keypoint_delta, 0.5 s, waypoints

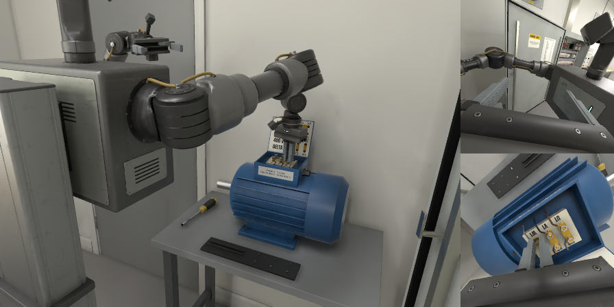R 220 399 1086, 0 100 -1, -70 0 72, 9. L -207 28 1011, 53 7 -85, -85 6 -52, 110. Base. Camera 701, 1 33 94, 100 -2 0

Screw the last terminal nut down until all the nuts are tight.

R500499500518501500482500502 L500500500 B500500500
